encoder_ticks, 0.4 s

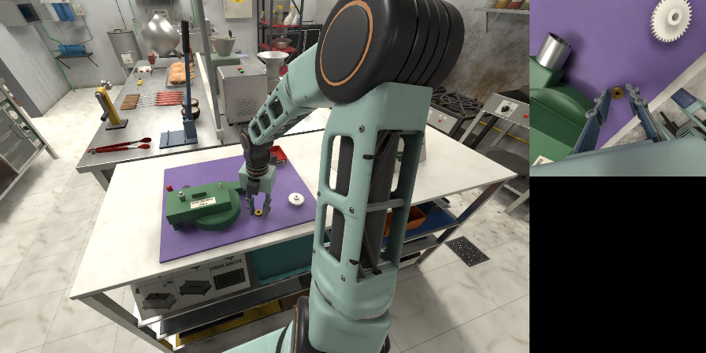R joints 29 21 32 119 -16 43 -132, 438 -15 34, 0 0 -100, -58 -81 0, 36. Torso joints 305. Base. Camera 0 108 589, 71 -24 -66, -31 -95 0
2383,2288,2409,3407,1864,2540,544,36,305,0,0,2048

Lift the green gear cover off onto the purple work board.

2399,2196,2422,3355,1946,2663,595,36,305,0,0,2048
